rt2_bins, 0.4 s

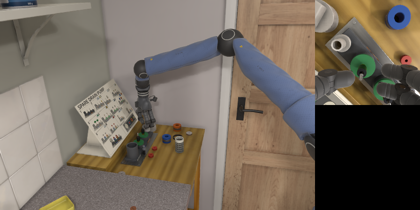R 621 -916 110, 1 0 -100, -37 93 -1, 35, tips 0 -30 159, 15 29 162, -15 25 160. Base. Camera 701 365 795, -11 -91 -40, -99 14 -4

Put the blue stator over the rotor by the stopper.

0 73 136 114 128 128 128 167 128 127 130 128 128 128 128 130 130 128 128 128
